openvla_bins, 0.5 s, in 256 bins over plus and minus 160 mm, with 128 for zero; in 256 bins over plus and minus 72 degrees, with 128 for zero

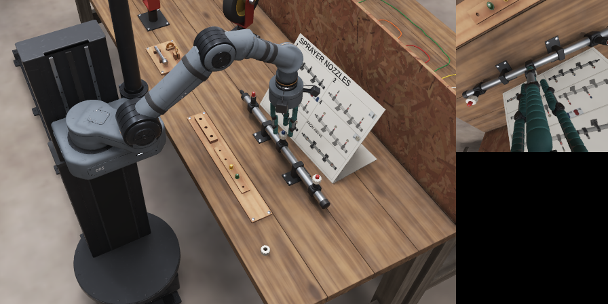R 178 -76 1730, 4 62 78, -71 -53 46, 40. Base. Camera 1426, 0 -64 -77

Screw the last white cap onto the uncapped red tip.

117 168 84 127 83 73 80 128 128 128
